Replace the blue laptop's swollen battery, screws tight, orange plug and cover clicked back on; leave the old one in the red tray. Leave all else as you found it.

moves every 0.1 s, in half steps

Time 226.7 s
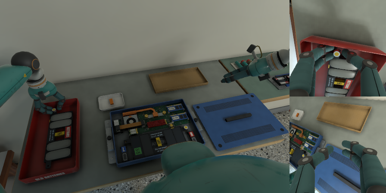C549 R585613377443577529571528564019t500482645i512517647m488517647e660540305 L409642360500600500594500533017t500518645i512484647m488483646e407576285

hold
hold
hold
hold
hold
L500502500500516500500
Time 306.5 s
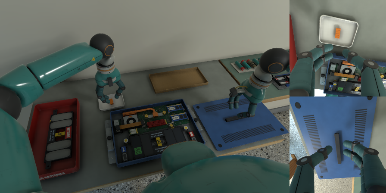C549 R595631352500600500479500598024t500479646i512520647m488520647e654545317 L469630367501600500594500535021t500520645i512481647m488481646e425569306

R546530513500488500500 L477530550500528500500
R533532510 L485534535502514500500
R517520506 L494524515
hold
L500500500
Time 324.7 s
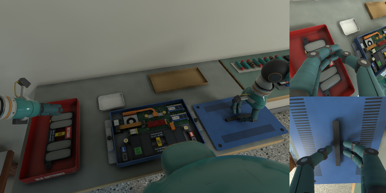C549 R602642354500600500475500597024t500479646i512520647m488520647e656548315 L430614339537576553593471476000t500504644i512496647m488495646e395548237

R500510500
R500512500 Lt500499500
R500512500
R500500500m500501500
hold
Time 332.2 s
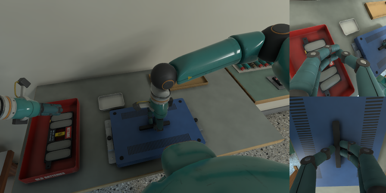C549 R513635339497600500477500597009t500486645i512512647m488512646e585558352 L430614338537576553593471476000t500504644i512496647m488495646e395548237

R500500500
hold
hold
hold
hold
hold
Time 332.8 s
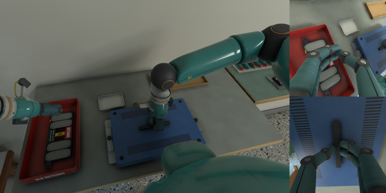C549 R513635339497600499477500597009t500486645i512512647m488512646e585558352 L430614338537576553593471476000t500504644i512496647m488495646e395548237

R500502502
R500508502
R500514502
R500520502
R500522502
R500524500498500500500
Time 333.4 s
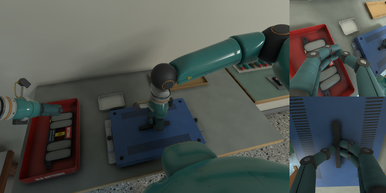C549 R513635339497600499477500597009t500486645i512511647m488512646e585558352 L430614338537576553593471476000t500504644i512496647m488495646e395548237

R500526500
hold
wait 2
R498500501
hold
hold
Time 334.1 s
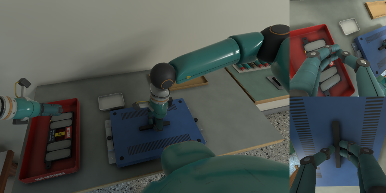C549 R513635339498600498477501597009t500485645i512511646m488511646e585559352 L430614339537576553593471476000t500504644i512496647m488495646e395548237

hold
R500500500500500500500
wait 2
Lt500499500
hold
Rt500508497i500494498m500495498 Lt500501500i500500499m500500499
Rt500499500i500499500m500499500 Lt500507501i500494500m500494500
Rt500499500i500501500m500501500 Lt500515501i500486500m500488500
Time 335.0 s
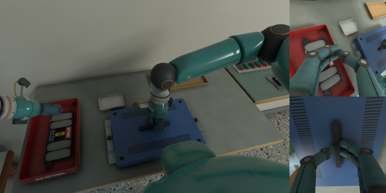C549 R513635339498600499477501597010t500485646i512512647m488512646e585558352 L430614339537576553593471476000t500505644i512495646m488494646e395548237

Rt500498500i500503500m500503500 Lt500516501i500485501m500487501
Rt500497500i500504500m500504500
Rt500494500i500508500m500506500 Li500495500m500495500
hold
Rt500498500m500504501
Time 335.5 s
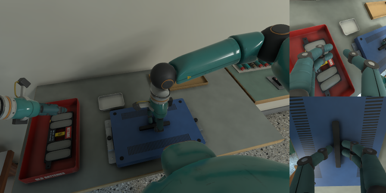C549 R513635339498600499477501597023t500479646i512519647m488518646e585558352 L430614339537576553593471476023t500521645i512481647m488481646e395548237

Ri500502500 Lm500499500
Rm500502501
Rm500503501
hold
R500500500
R500496500501500502500m500504501
R507478504501502504500m500504500
R524448512500506506500m500501500
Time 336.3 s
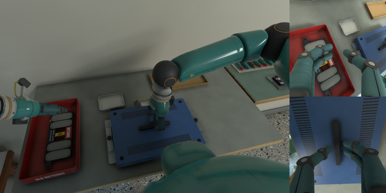C549 R514632340496600499478500598026t500478646i512520647m488522647e587557352 L430614339537576553593471476024t500521645i512480647m488480646e395548237

R548438522499514512500m500499500
R573452530498522518500
R588466536497526522500
R592468537498526524500
R592470537498526524500
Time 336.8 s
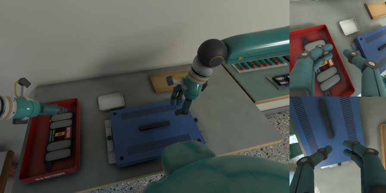C549 R535619349476597501500499600025t500478646i512520647m488521647e618552346 L430614339537576553593471476024t500521645i512480647m488480646e395548237

R591470539499526522500e626482434
R591470539499526522500e614478423
R591468539498528524500e602478414
R592468537498528524500
R590470537497526522500
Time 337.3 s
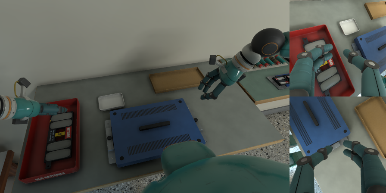C549 R559611359456590508525503597025t500478646i512520647m488521647e649546324 L430614339537576553593471476024t500521645i512480647m488480646e395548237

R578474534497522520500
R563480528498518516500
R539488518500512510500
R517494508
hold
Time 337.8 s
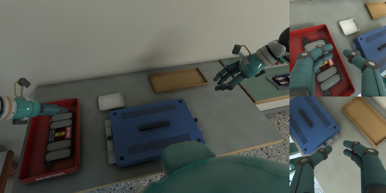C549 R571606364448585513536507593025t500478646i512520647m488521647e658543310 L430614338537576553593471476024t500521645i512480647m488480646e395548237

hold
hold
hold
hold
hold
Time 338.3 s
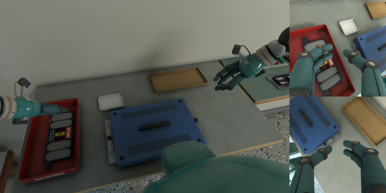C549 R571607364448585513536507593025t500478646i512520647m488521647e658543310 L430614339537576553593471476024t500521645i512480647m488480646e395548237

hold
hold
hold
hold
hold
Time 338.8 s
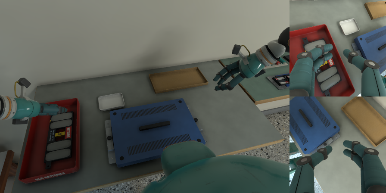C549 R571607364448585513536507593025t500478646i512520647m488521647e658543310 L430614339537576553593471476024t500521645i512480647m488480646e395548237

done
